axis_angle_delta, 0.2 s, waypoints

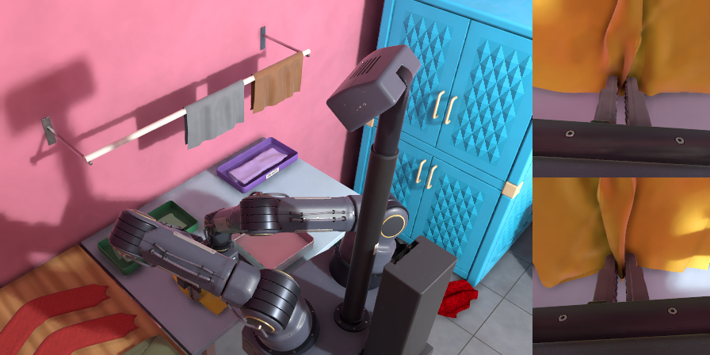R 438 46 17, 0 0 -100, 100 7 0, 8. L 428 163 14, 0 -1 -100, -100 -7 0, 8. Base. Camera -445 721 1351, 54 -53 -65, -69 -72 2

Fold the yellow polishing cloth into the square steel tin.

right position: -0.2 -0.1 0.3; rotation: -0.62 0.78 -0.08 0.2; gripper: 0.6
left position: -0.1 0.0 0.6; rotation: 0.53 0.45 0.72 0.7; gripper: 0.6
base: 0.0 0.0 0.0
